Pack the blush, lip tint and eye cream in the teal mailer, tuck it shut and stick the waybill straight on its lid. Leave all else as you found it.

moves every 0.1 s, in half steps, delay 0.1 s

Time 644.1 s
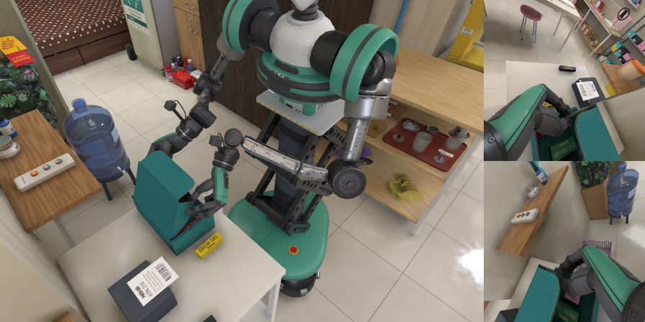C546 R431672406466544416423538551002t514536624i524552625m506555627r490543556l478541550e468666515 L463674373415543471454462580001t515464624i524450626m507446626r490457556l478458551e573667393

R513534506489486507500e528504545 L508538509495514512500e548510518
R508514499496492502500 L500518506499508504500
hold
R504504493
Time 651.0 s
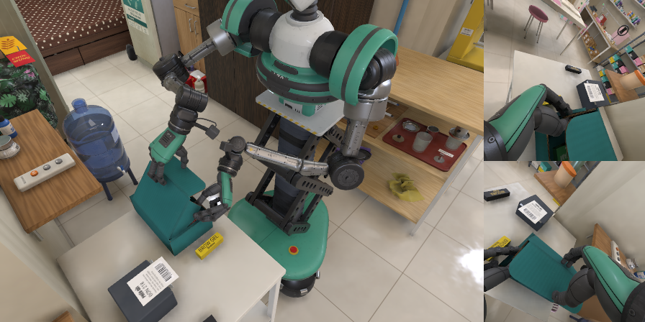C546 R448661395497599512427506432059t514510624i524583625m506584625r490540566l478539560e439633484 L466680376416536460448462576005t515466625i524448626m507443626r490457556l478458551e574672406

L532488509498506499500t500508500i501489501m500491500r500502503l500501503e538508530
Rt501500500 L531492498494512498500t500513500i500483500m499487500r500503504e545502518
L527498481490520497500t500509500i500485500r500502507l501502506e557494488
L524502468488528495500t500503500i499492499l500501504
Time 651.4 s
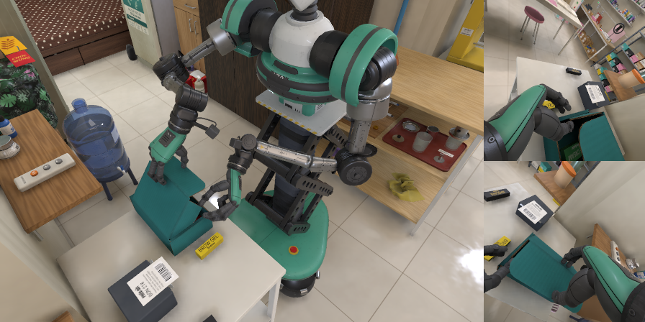C546 R448661395497599512427506432059t515510624i524584625m506584625r490540566l478539560e439633484 L472678375413536467454466582030t515477624i524433626m506432626r490460561l478460554e584673409

L521504463487532494500t500499500m500499500r500500504l500500502
Ri500499500 L516506463485534493500l500500502
L506504466485534493500t500496500r500500502l501501503
L495502469485536493500
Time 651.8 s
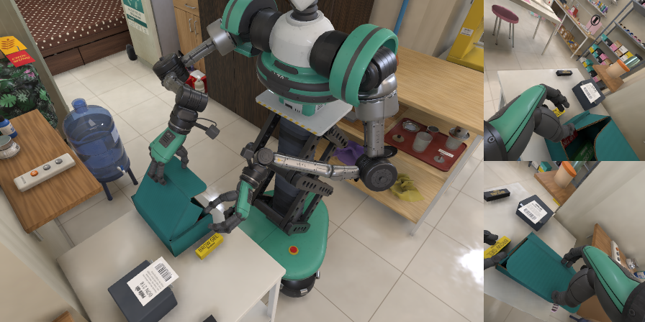C546 R448661395497599512427506432059t515510624i524584625m506584625r490540566l478539560e439633484 L475680369409538485474477594031t515476624i524430625m506430626r490460565l479461558e596667397

L487502473485536493500t500499500e522464440
Rt499501500 L478502476485536493500e511464441
L474502478485534493500e504466446
L473500479485534493500t500501500
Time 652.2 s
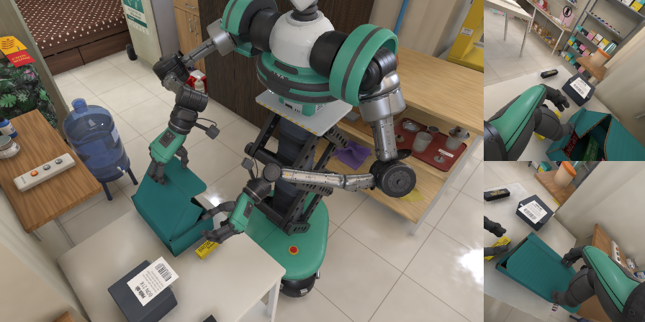C546 R448661395497599512427506432059t515510624i524584625m506584625r490540566l478539560e439633484 L471681364410543504499488599030t515475625i524430625m506430626r490460566l479461560e599660386

L472500481485536493500
L472500481487534494500
L473504485490530494500
L477506490491524495500
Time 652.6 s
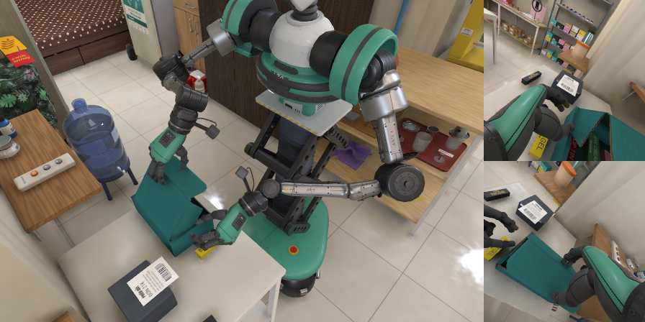C546 R448661395497599512427506432058t515510624i524584625m506584625r490540566l478539560e439633484 L465682362415548521523497597031t515476625i524430625m506431626r490460566l479461560e597653376

L480512499493514496500
Rt501500500 L485518508
L491520511
L496520505500500500500
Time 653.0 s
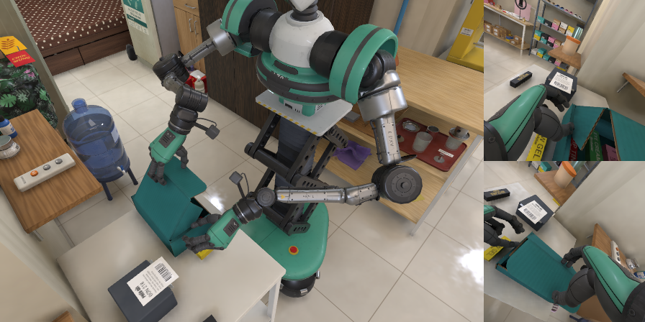C546 R448661395497599512427506432058t515510624i524584625m506584625r490540566l478539560e439633484 L462684362417550525529500596030t516475624i524430625m506431626r490460566l479461560e594653375

hold
Lt495501500
Ri500498500 Lt493502500
Lt492502500
R500502500499500502500 Lt491502500
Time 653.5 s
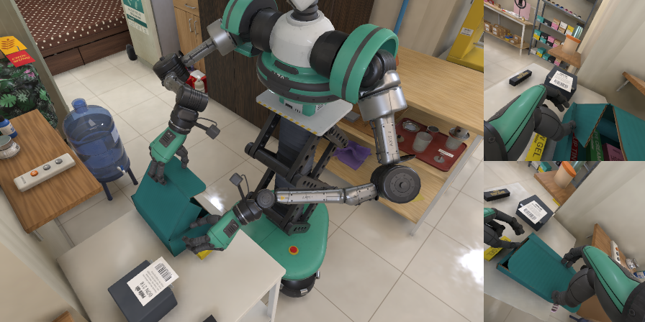C546 R448661395497599512427506432059t515510624i524584625m506584625r490540566l478539560e439633484 L462685362417549526529500596029t520475624i524430625m506431626r490460566l479461560e594654376

R503504497492504506500t499500500 Lt490502500
R505508494485506514500 Lt490502500
R505514497483504520500e500506513 Lt489502500
R504518501480502523500e499508520 Lt489503500
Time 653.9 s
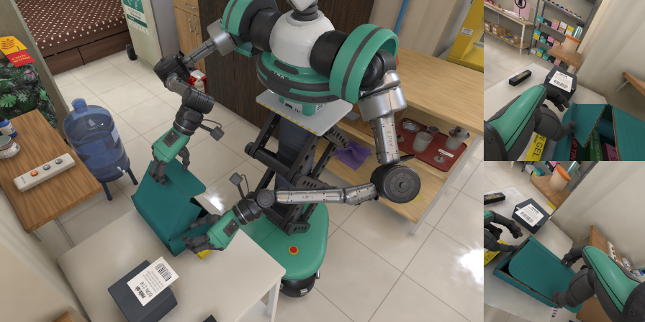C546 R449662395488599504425493434058t514510624i524583625m506584625r490540566l478539560e439634485 L462685362417549526530500596029t519475624i524430625m506431626r490460566l479461560e594654376

R503522503480500523500e499512523 Lt488503500
R502528501480500523500t501501500 Lt488503500
R497528497486500517500 Lt487503500
R492526493489500509500t502501501 Lt487504500
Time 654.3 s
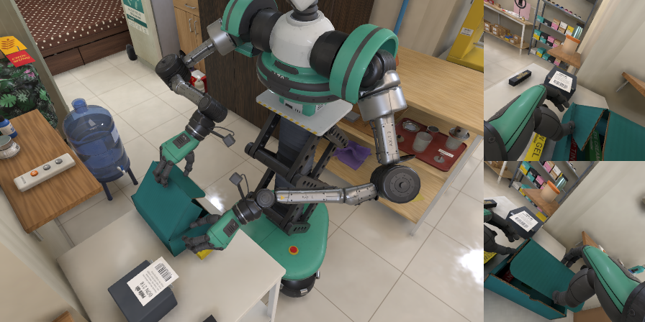C546 R449667394473596491428473436058t514510624i524583625m506584625r490540566l478539560e439637489 L462685362417549526529500596029t518474624i524430625m506431626r490460566l479461560e594654376

R488526490499500502500 Lt487504499
R483524486505500494500 Lt486504499
R482522484509500489500t502501500
R483522486509500489500t502500500m500499500 Lt486505499
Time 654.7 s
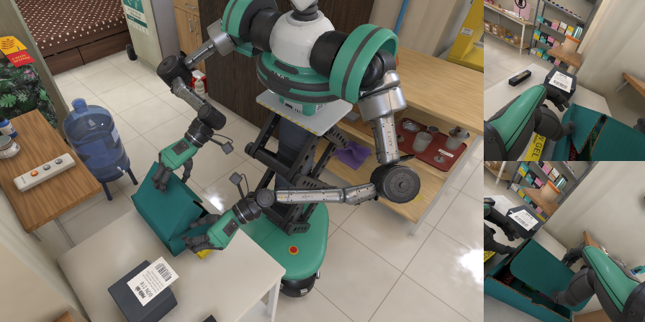C546 R447671392475596491427475436059t514509625i524583625m506584625r490540566l478539560e440638489 L462685362417549526529500596029t517474624i524430625m506431626r490460566l479461560e594654376

R489526491503500497500t501505500i500497500m500497500r500500499l501500499 Lt486505499
R497528497495500506500t501509500m500496500r500501499l501500497 Lt486505499
R502532501488500514500r500501498 Lt485506500
R503532503486500517500l500500498
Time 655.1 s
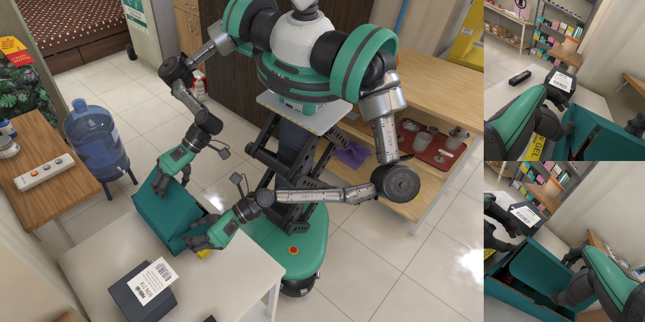C546 R446675392473596490428473437057t514509625i524582625m506581625r490541562l479539557e441640489 L462684362417549525529500596029t516474624i524430625m506431626r490460566l479461560e593654376

R503524503491498511500r500501499l500501498
Rt501507499r500501498 Lt485507499
R496508499500500500500t501505499l500501498
Rt500503500i500499500m500500499
